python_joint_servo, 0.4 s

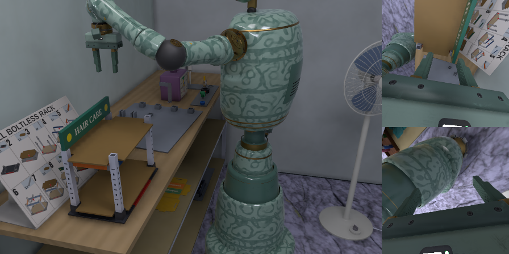R joints 23 -5 117 65 124 98 46, 77 -342 599, 0 49 -87, 1 -87 -49, 110. L joints 150 85 -118 90 -158 161 39, 346 558 1241, 1 1 -100, 96 28 1, 50. Torso joints 396. Base. Camera -496 1437 1566, 46 -78 -42, -87 -50 -2
right.servo_j([0.394, -0.095, 2.041, 1.137, 2.166, 1.713, 0.801])
right.gripper.move(0.110)
left.servo_j([2.623, 1.485, -2.056, 1.573, -2.753, 2.818, 0.686])
left.gripper.move(0.050)
torso.move(0.396)
base.move(0.000, 0.000, 0.000)

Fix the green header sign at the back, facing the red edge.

finish()
